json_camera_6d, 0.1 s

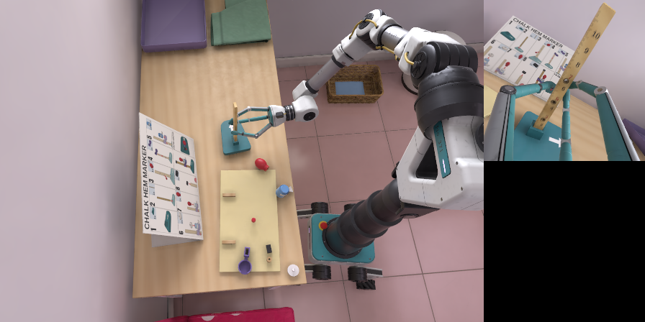R -37 -139 1300, -98 20 -5, -20 -90 39, 24, tips 0 -34 199, 15 -3 201, 6 2 196. Camera 2063, -2 -37 -93
{"arm": {"position": [-0.037, -0.139, 1.300], "rotation": [-0.036, -0.393, -0.919, -0.203, -0.898, 0.391], "gripper": 0.024, "thumb": [0.000, -0.034, 0.199], "index": [0.015, -0.003, 0.201], "middle": [0.006, 0.002, 0.196]}}

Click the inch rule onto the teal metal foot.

{"arm": {"position": [-0.034, -0.138, 1.299], "rotation": [-0.033, -0.385, -0.922, -0.204, -0.901, 0.383], "gripper": 0.040, "thumb": [0.000, -0.038, 0.199], "index": [0.034, 0.006, 0.203], "middle": [-0.012, 0.007, 0.199]}}
